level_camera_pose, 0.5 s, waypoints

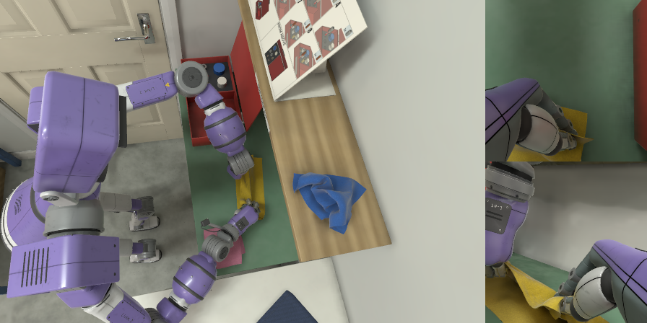R 136 1069 244, 24 74 62, 76 -54 35, 0, tips 13 42 124, 22 50 126, 4 53 127, -13 47 122. L 120 1069 414, 50 64 59, 50 -77 41, 0, tips 16 -45 124, 22 -53 126, 3 -48 126, -12 -47 121. Base. Camera 1113, 10 93 36, 99 -11 0
R534767311524574562576446535000t500500500i500500500m500500500r500500500 L530767353550564559550423541000t500500500i500500500m500500500r500500500 B500500500

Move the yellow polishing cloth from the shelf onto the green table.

R532765310t508539477i496475487m501484491 L528765353550563560550423540000t505461476i497526486m503513491r500499500
